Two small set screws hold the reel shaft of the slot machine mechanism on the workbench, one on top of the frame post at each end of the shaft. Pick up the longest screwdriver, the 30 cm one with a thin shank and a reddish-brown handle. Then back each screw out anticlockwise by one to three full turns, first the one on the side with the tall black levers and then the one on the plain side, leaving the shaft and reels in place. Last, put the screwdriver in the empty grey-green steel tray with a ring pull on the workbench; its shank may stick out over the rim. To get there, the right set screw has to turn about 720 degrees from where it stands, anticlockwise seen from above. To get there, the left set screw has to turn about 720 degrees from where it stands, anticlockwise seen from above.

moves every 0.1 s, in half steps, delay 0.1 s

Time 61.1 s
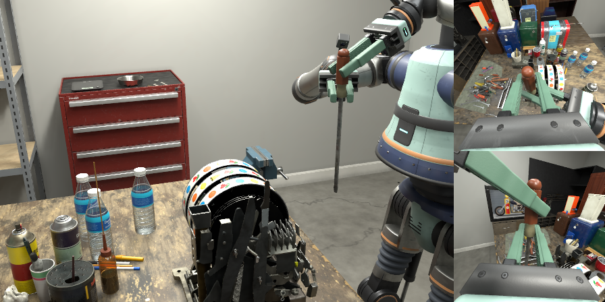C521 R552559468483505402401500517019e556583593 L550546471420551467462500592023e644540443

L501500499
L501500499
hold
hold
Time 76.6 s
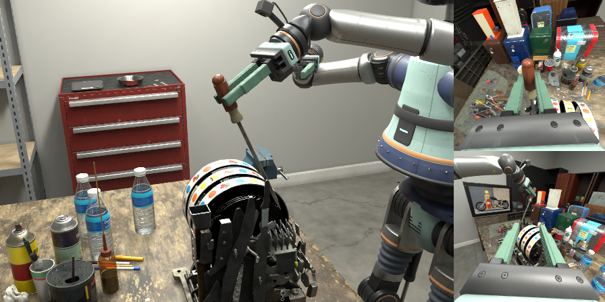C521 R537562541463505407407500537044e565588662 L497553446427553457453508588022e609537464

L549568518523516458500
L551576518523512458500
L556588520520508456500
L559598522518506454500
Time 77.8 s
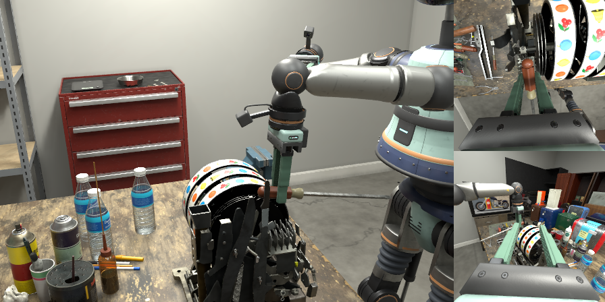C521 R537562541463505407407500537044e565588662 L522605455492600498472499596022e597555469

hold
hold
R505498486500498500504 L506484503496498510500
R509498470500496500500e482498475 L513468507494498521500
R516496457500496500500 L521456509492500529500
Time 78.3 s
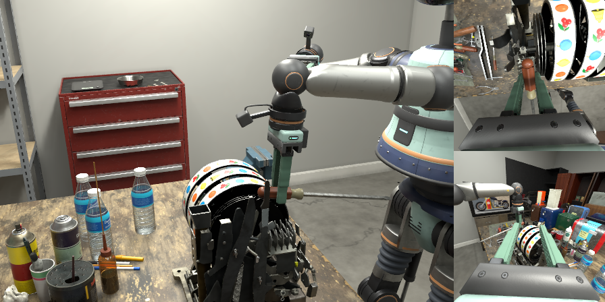C521 R537562540464505407407500537047e565588661 L522604456489599496472500596022e599554466

R517496450500494500500 L524448515491500533500e586462438
R517496444500494500500 L525440521488500539500
R519494439500494500500 L529436522488500541500
R522494430500492500500 L533428523489500547500
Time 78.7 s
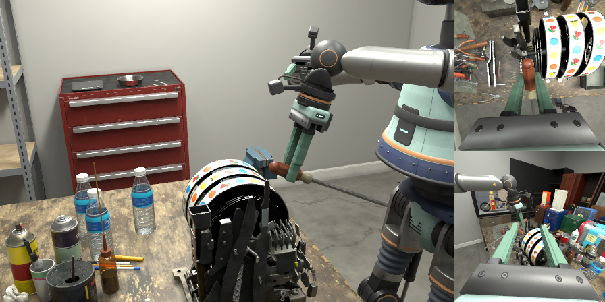C521 R540561529467505406405500533048e559589650 L526593458464593488471501596022e617546452

R522494430500492500500 L535426524487500548500
R522494430500492500500e481498430 L535422524484500549500
R522496430500492500500e484492433 L535422524486500547500
R522496430500492500500e488492434 L536422526487500548500
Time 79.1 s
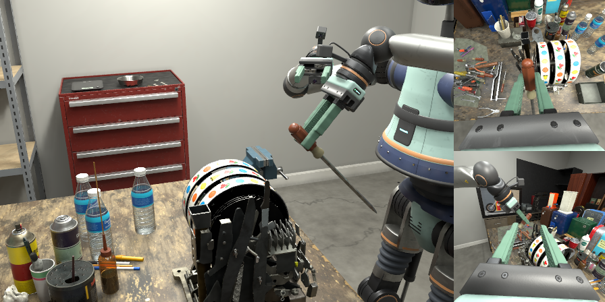C521 R545560514473505404404500527048e554590635 L534577463434572479470500595022e635544443

R522494430500492500500e492494432 L535422524487498548500
R522494430500492500500e495494432 L535420524486498550500
R522494430500492500500e498492435 L537418524484500549500
R521494437500494500500e501490441 L536424520486500544500
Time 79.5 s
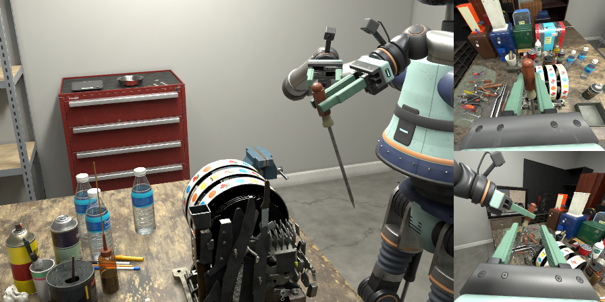C521 R550559498479506402402500521048e552588620 L542560468413541472469499595022e647547440

R517496453500494500500e503494456 L527442518490500534500
R509498473e502496474 L516464512494500521500
R503498489e500494492 L506484505
Re500498497 L501496501500500503500
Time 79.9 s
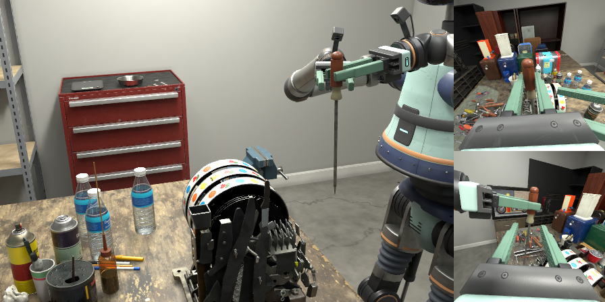C521 R553558488483506402401500517048e552586610 L548547472406515469469499595022e651549438

hold
hold
R498500487500500500492
R494502472
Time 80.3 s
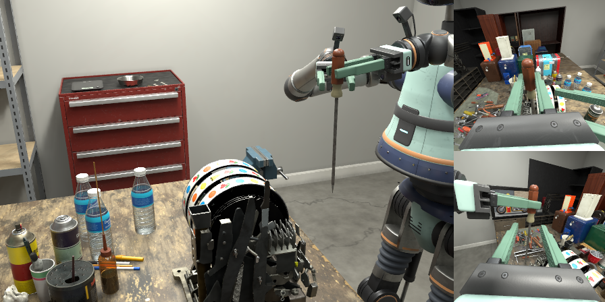C521 R553558487483506402401500517048e552586610 L548546472406513469469498595022e652549438

R493502458
R493502449
R491502448
R490502449
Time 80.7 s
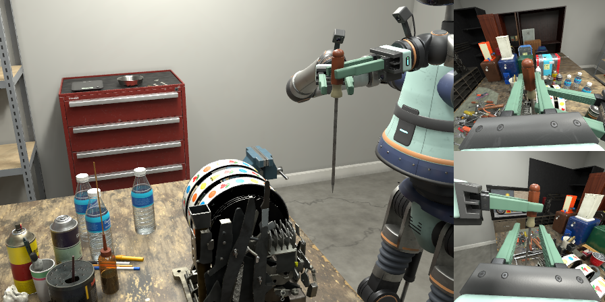C521 R552559479483506402401500517040e553585602 L548547472406514469469498595022e652549438

R493502458
R496502469
R497500486
R498500496
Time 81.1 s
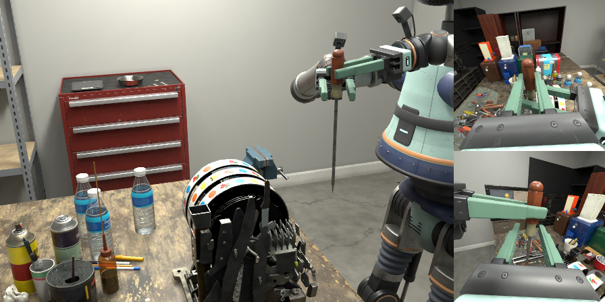C521 R550559470483506402401500517040e555583594 L548547472406514469469498595022e652549438

hold
R500500500499500499460
hold
hold
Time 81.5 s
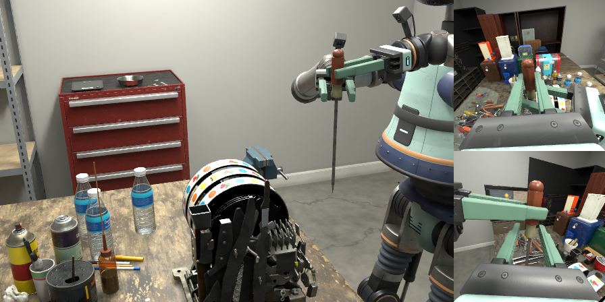C521 R550559469483506402401500517037e556583594 L548547472406514469469498595022e652549438

hold
hold
hold
hold
hold
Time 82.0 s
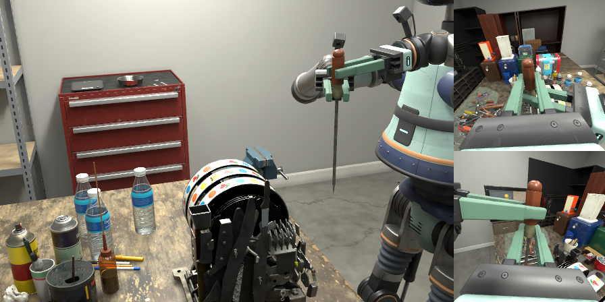C521 R550559469483505402401500517020e556583594 L548547472406514469469498595022e652549438

L500500500500500500520
hold
hold
hold
hold
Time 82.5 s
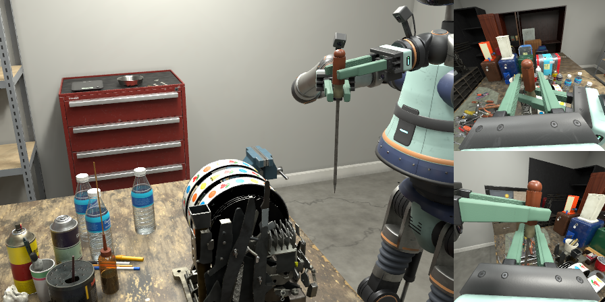C521 R550559469483505402401500517020e556583594 L548547472406514469469498595040e652549438

hold
R501500501501494501500e493480510 L497500500500506494500
R506500500501482501500e488460522 L496498502500518486500
R506500500500476500500 L497494503499526480500
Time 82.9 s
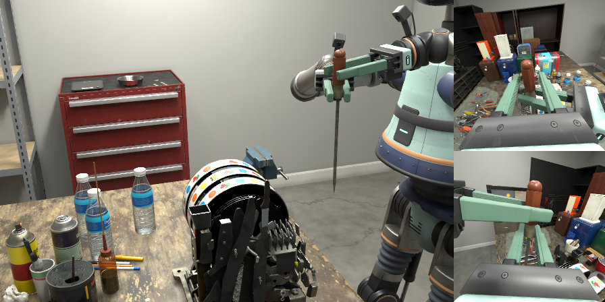C521 R550559469487506401401500513020e555582595 L548547472405517472472499596042e652549438

R503500500499478499500 L500492503499530477500
R499500501500480500500e496476507 L499492504499532477500
R497498500500478500500 L497494506499534475500
R503496500500472500500e511542474 L497492506499540469500
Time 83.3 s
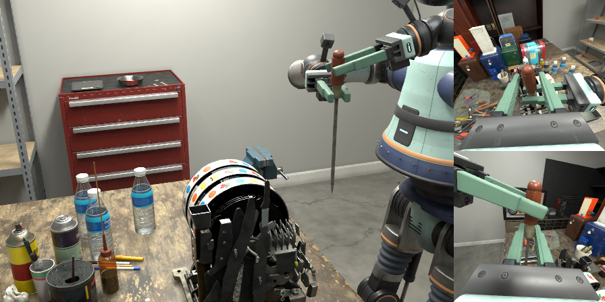C521 R551559469503506400400500497020e553573598 L547545473406533494495502600042e657552438

R507498501500468500500 L500492506499542469500
R509498503499470501500 L502494507501538473500
R507500501497478500500 L502496507499528480460
R503498500499488501500 L502498504498514490460
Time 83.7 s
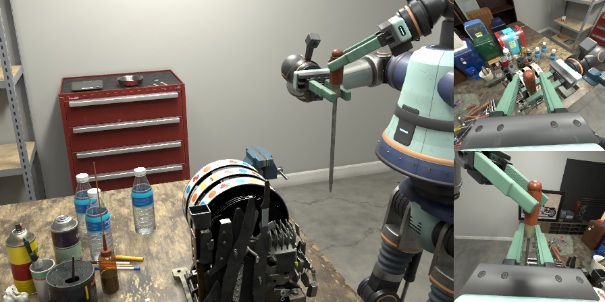C521 R552559469525505403403500475020e556582591 L547543474416551520523500597042e654549438

L501500501499504499460
R501498501500500500500 L501500501500500500467
hold
R500500500 L499500501500500500500
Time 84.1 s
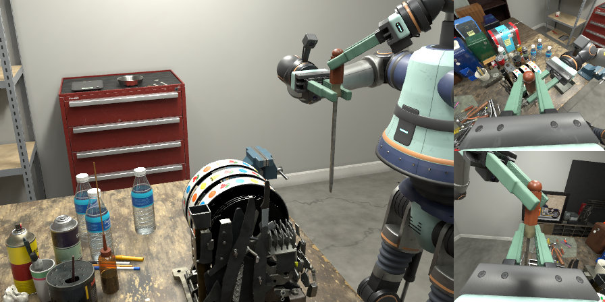C521 R552559469528505404404500472020e557582589 L547543474419553523527500596022e653548439

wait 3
L500500500
R500500500500500500524
hold
hold
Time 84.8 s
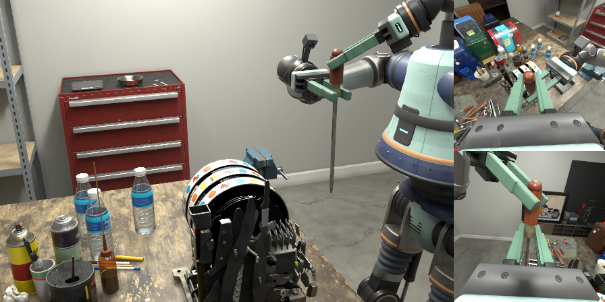C521 R552559469528505404404500472021e557583589 L547543474419553523527500596022e653548439

hold
hold
hold
R497500511
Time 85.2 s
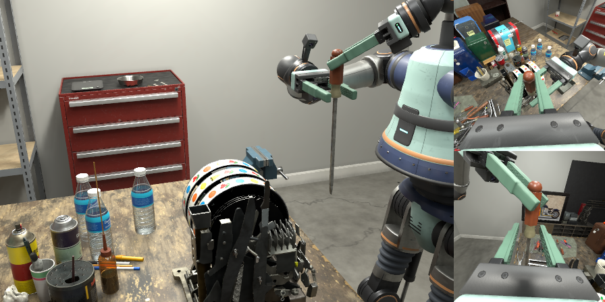C521 R552559469528505404404500472044e557582589 L547543474418553523527500596022e653548439

R491498533
R482498557
R477496577
R474498588500504500500 L497496494499494501500e503492503
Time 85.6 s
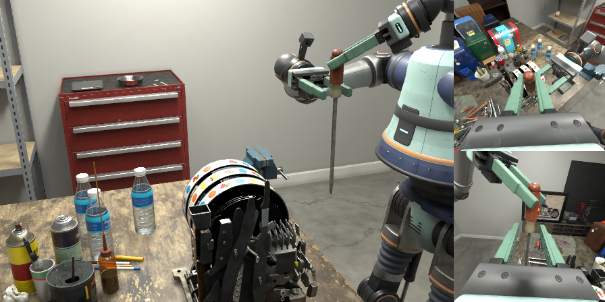C521 R550559476528505404404500472044e555584595 L547543474418553523527500596022e653548439

R476500590500512500500 L490492482500484503500e502488504
R477504591501518499500 L481486468500474503500e496482507
R477506594501524499500 L473482455499464504500
R477508591500526500500 L462482450499458504500
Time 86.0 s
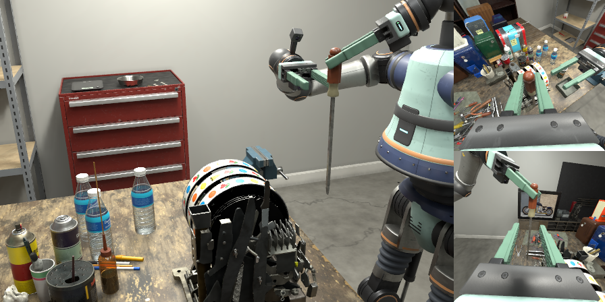C521 R545559495520505402402500480044e551586616 L545541470416552514516500599022e653546440

R479506593500528500500 L446486449500458506500
R479508590500528500500 L431492454500464506500
R479508593500528500500 L418498458500468503500
R477508594500528500500 L413502464499472501500e430466536
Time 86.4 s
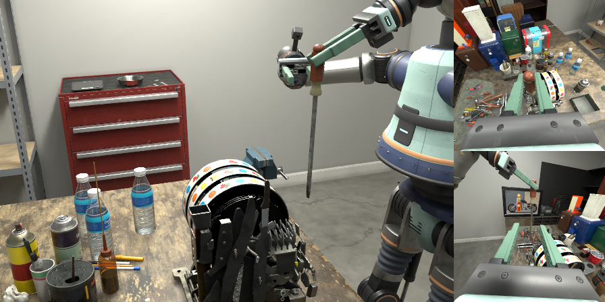C521 R540560516498505400400500502044e554582641 L534539460414549489487500599022e645539443

R477508594501528499500 L410508467500476500500e426470540
R480508583501524499500 L410516470501480496500e418480546
R486504556500518500500 L413528473501484487500e411490553
R491504530500510500500 L419534475501488484500
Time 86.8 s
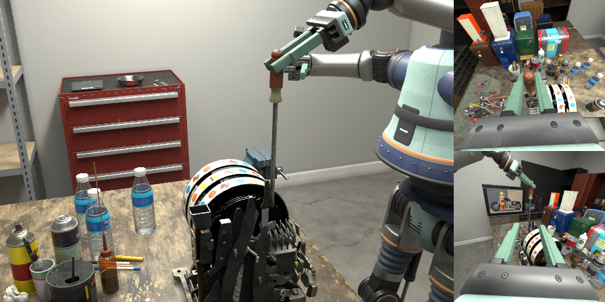C521 R535562536478505403403500522044e563578661 L515540452418551473469500595022e629533452

L426534477502490483500
R500500503 L434532479502492483500
L449528487502494486500
R500500500 L464520491503496491500
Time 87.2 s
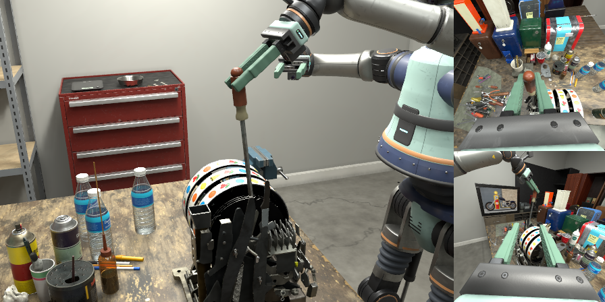C521 R534562540473505404404500527044e566578664 L499547447428561468461503592022e609535466

L483510495
L496502499499500499500
L501498499
L500500500500500500500
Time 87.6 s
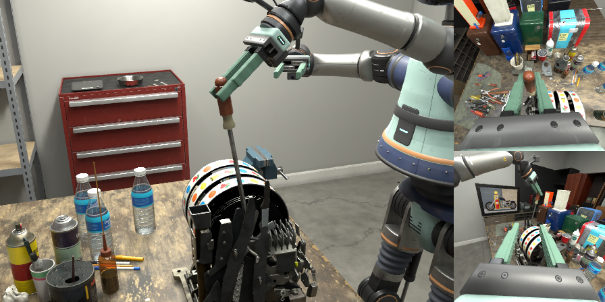C521 R534562540473505404404500527044e566578664 L494550446431565467460504591022e601538474

hold
L503508500
L504516498
L506518497
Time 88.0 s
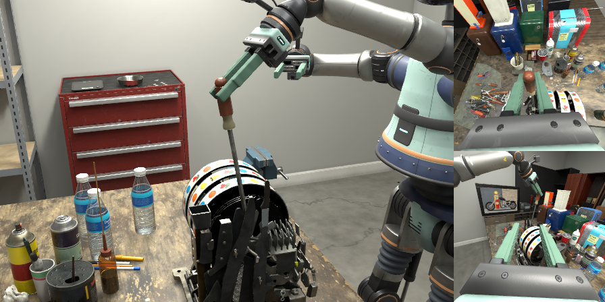C521 R534562540473505404404500527044e566578664 L494551446431565467460504591022e601538474

L506516500
L504510501
L501506501
L501506501
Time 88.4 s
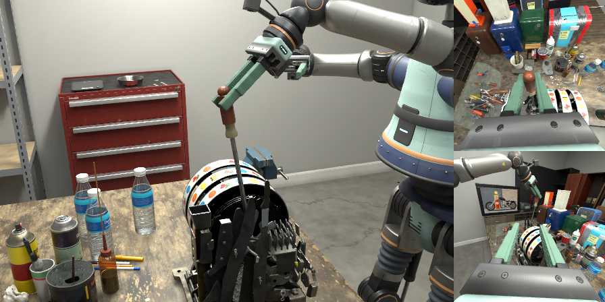C521 R534562540473505404404500527044e566578664 L495554445431565467460504591022e603538470

L503508500
L501508499
hold
hold
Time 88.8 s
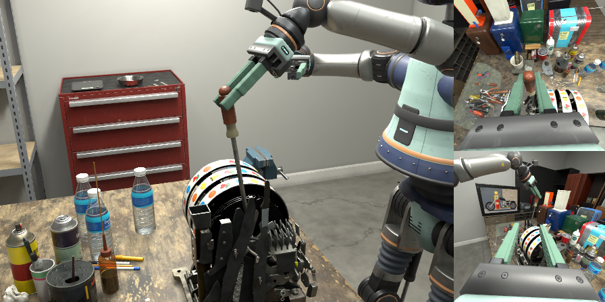C521 R534562540473505404404500527044e566578664 L495554446431564467460504591022e604538469

L499506499
L497502497
L498502496499494499500
L498500496499492499500
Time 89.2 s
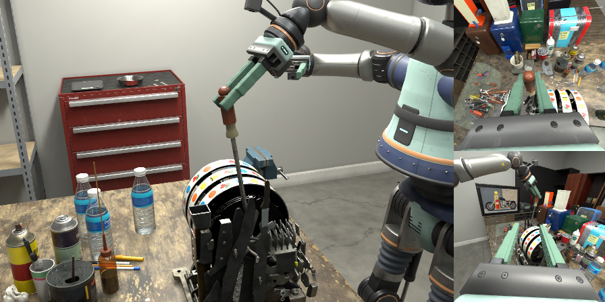C521 R534562540473505404404500527044e566578664 L495554445431564467460504591022e604538469

L500500497500504500500
L499500499503516500500
L498500496500504500500
L498500496497488500500
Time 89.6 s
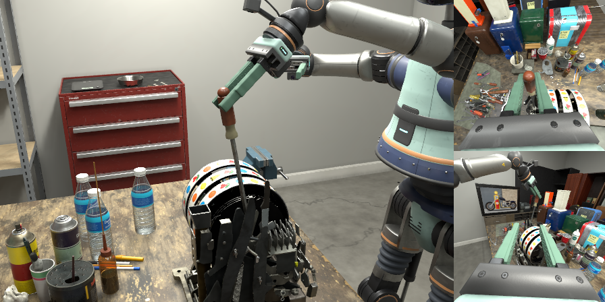C521 R534562540473505404404500527044e566578664 L495555445431565469462504592022e603539469

L497500500496494502500
L499500501499510501500
L501500499500508503500
L503502497499498501500
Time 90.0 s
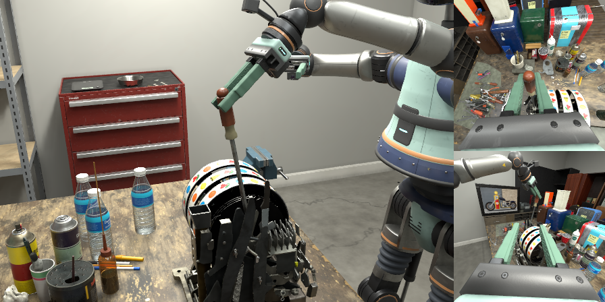C521 R534562540473505404404500527044e566578664 L495555445431565468461504592022e603539470

L500504503
L500506503
hold
hold
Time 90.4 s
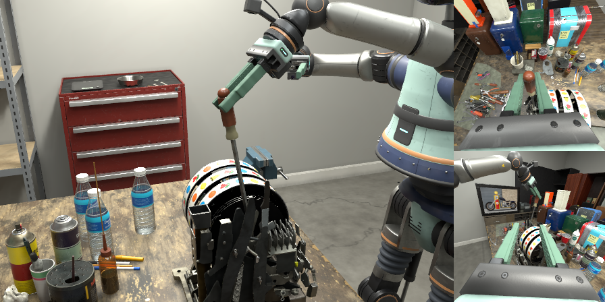C521 R534562540473505404404500527044e566578664 L495555445431564467460505592022e604539469

hold
hold
L496502499
L494500497
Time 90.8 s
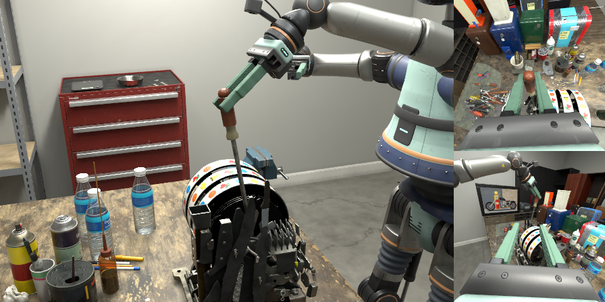C521 R534562540473505404404500527044e566578664 L495555445431564467460504592022e604539469

L493498499500498500500
L494498500499496501500
L494498503499500501500
L496498502500506503500
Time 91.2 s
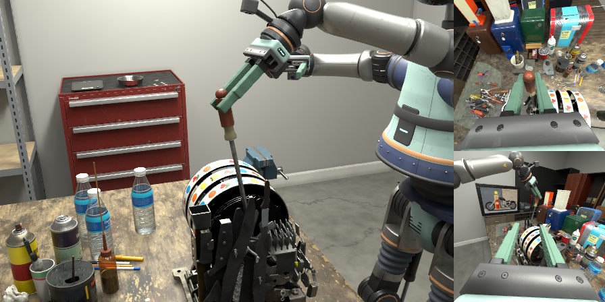C521 R534562540473505404404500527044e566578664 L494555445432565466459505591022e602539471

L497498500500504503500
L500498500501498501500
L501502501
L504506501
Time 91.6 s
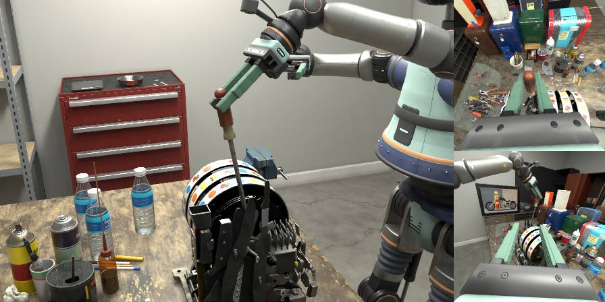C521 R534562540473505404404500527044e566578664 L494555445431564467460504591022e602539471

hold
hold
L501506499500500497500
hold
L500506500
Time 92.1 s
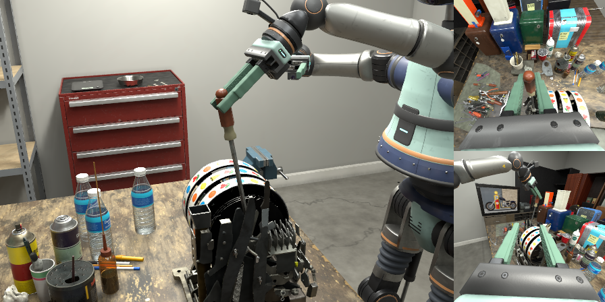C521 R534562540473505404404500527044e566578664 L494555445430564467460504592022e603539469

L489508497497502503500
L474510495493502507500
L464514491493500510500
L461516488493498510500
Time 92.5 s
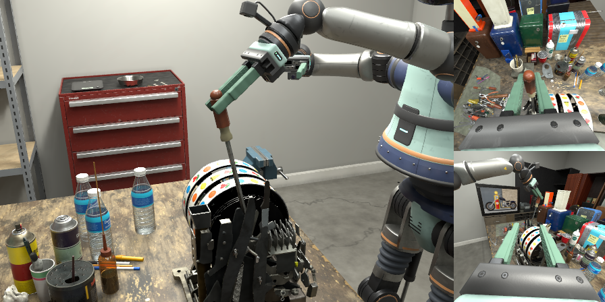C521 R534562540473505404404500527044e566578664 L491556444428560466460505592022e602540470

L463518487492496509500
L470516488492494506500
L481514493494496503500
hold
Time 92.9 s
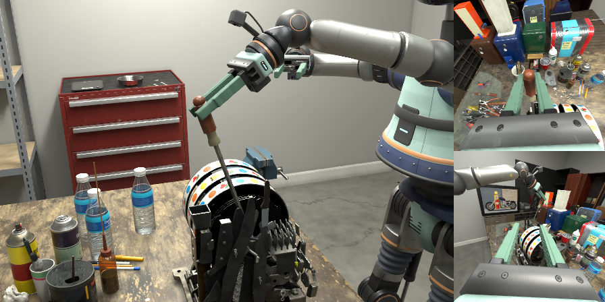C521 R534562540473505404404500527044e566578664 L484557442426554461458507590022e597544475

hold
hold
L490512499490496507500
L482516499488490516500
L483520500508476521500
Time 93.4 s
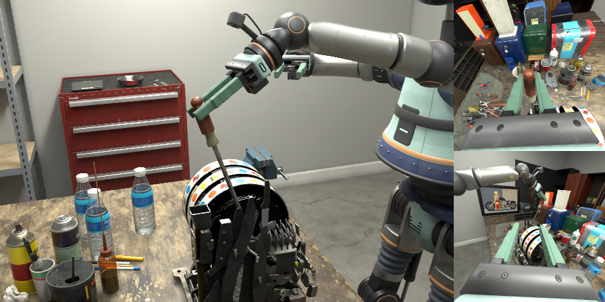C521 R534562540473505404404500527044e566578664 L483558442425551458456509589022e597545475

L490522502535464524500
L496524504550458528500
L501522501553458531500
L504522501552460532500
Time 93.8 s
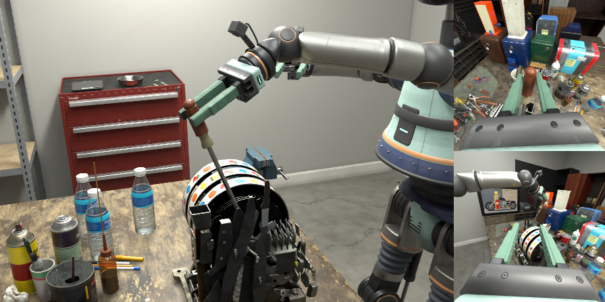C521 R534562540473505404404500527044e566578664 L481559442426545450439486578029e595546477

L504522504549462530500
L503520503546464524500
L503518503540464521500
L514512502527454520500
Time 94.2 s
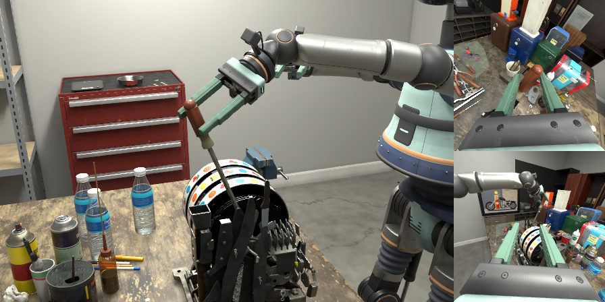C521 R534562540473505404404500527044e566578664 L483561441430546445428453552043e594547479

L528504502516444521500
L538500506508440521500
L544500514503444523500
L549498521498448523500
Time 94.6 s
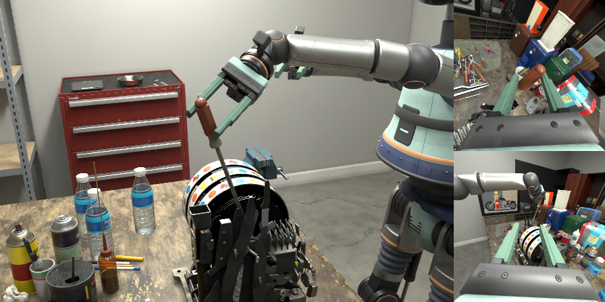C521 R534562540473505404404500527044e566578664 L489560438447541426421445526048e591547486

L547500523495454517500
L536506520494472500500
L522512515492490479500
L513514507489502462500
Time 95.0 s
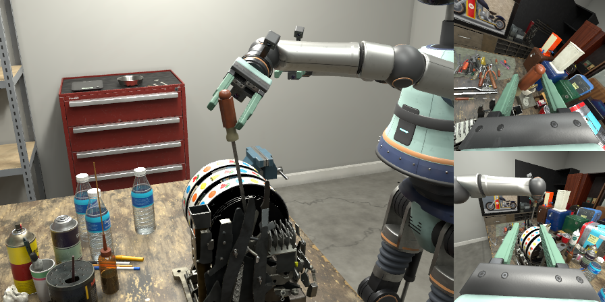C521 R534562540473505404404500527044e566578664 L499558442468529410419442510046e588549493

L509516505486508451500
L509516505484510447500
L506514505486510445500
L503512503487510449500e492520509
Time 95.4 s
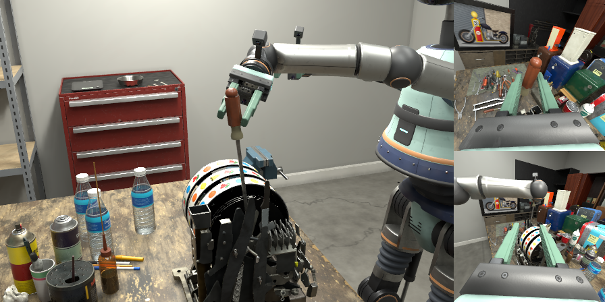C521 R534562540473505404404500527044e566578664 L501559443474528408405475519030e588549495

L500512503490508458500e496522504
L501510501496506475500
hold
hold
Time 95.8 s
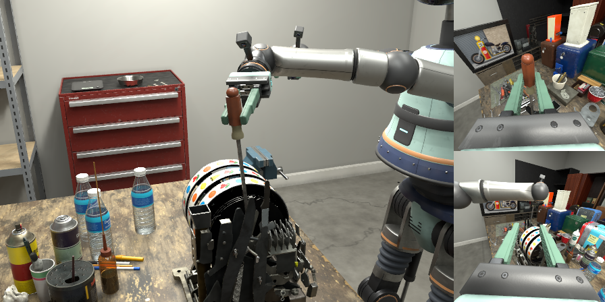C521 R534562540473505404404500527044e566578664 L502560443476528407404506527022e587552495

hold
L529504519502484510500
L559502539502468521500
L571506553508462527500
